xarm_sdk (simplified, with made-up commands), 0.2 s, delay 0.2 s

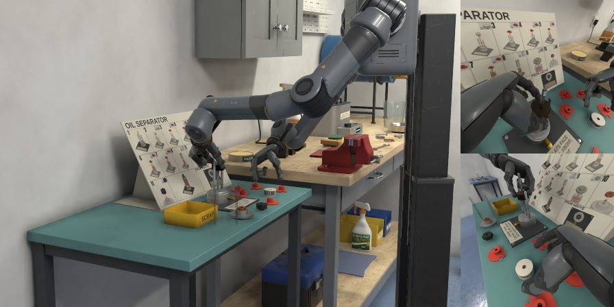R 384 -174 52, -20 61 -77, 97 23 -7, 47, tips 17 3 124, 27 89 125, 6 43 74, -13 40 66. L 550 -26 126, -52 -38 -77, -66 75 8, 21, tips 16 -21 123, 26 -72 125, 6 -44 67, -13 -40 59. Base. Camera 446 1897 502, 3 -98 -17, -100 -3 0
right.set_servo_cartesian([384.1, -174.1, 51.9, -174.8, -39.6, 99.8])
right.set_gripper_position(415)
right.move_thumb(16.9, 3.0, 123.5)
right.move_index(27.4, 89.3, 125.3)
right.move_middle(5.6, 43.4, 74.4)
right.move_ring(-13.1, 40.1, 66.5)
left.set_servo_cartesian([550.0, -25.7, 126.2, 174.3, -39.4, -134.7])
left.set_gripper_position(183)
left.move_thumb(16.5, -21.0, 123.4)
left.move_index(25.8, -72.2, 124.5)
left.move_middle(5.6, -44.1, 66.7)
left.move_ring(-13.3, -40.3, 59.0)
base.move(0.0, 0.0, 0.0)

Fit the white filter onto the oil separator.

right.set_servo_cartesian([384.2, -174.1, 51.8, -174.8, -39.6, 99.8])
right.set_gripper_position(419)
right.move_thumb(17.1, 2.6, 123.4)
right.move_index(27.8, 89.5, 125.3)
right.move_middle(5.6, 43.5, 74.5)
right.move_ring(-13.3, 40.1, 66.6)
left.set_servo_cartesian([550.7, -25.1, 192.1, 174.2, -39.6, -134.8])
left.set_gripper_position(53)
left.move_thumb(17.9, -32.8, 121.3)
left.move_index(24.9, -60.2, 121.9)
left.move_middle(5.6, -44.1, 63.3)
left.move_ring(-13.2, -40.8, 57.9)
